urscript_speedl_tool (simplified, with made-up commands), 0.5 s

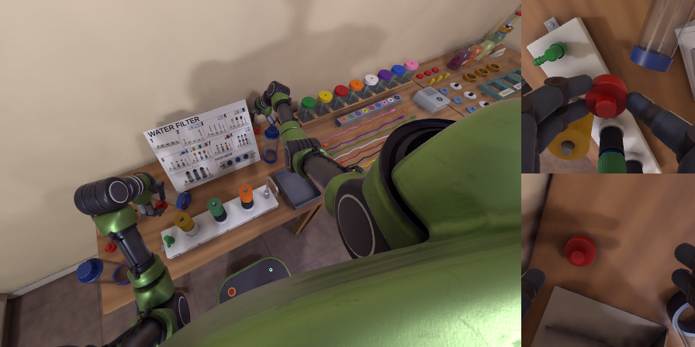R 12 757 730, -1 100 0, 84 1 -54, 108, tips 0 -63 145, 12 62 146, -12 62 147. L -337 624 244, 0 100 0, 9 0 100, 27, tips 0 22 144, 12 -21 146, -12 -22 146. Base. Camera 831, 0 87 50, 100 0 0

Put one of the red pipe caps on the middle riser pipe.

right: speedl(in_tool([0.001, 0.000, 0.000, 0.00, 0.00, 0.00]), a=5)
right: rq_move(36)
right: set_thumb([0.000, 0.000, 0.000])
right: set_index([0.000, 0.000, 0.000])
right: set_middle([0.000, 0.000, 0.000])
left: speedl(in_tool([-0.221, 0.048, -0.048, 0.00, 0.00, 0.64]), a=5)
left: rq_move(231)
left: set_thumb([0.000, 0.000, 0.000])
left: set_index([0.000, 0.000, 0.000])
left: set_middle([0.000, 0.000, 0.000])
set_base([0.000, 0.000, 0.000])
